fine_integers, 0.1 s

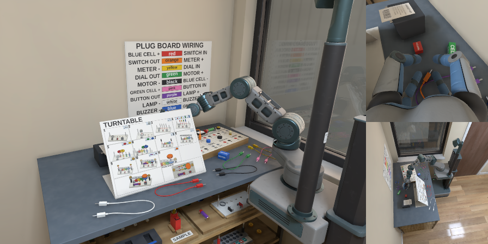R 695 336 61, 32 71 -63, 45 -70 -55, 46, tips 0 -32 157, 32 0 158, 0 32 158, -32 0 158. Base. Camera -468 866 610, 81 -49 -33, -51 -86 2
69486,33557,6125,-22974,-4093,-6330,4558,0,-3210,15742,3211,0,15774,0,3249,15782,-3182,0,15760,0,0,0

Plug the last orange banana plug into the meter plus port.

69708,33707,4812,-23062,-3797,-6458,4183,0,-2961,15640,2711,0,15624,0,2749,15632,-2732,0,15610,-8,0,3
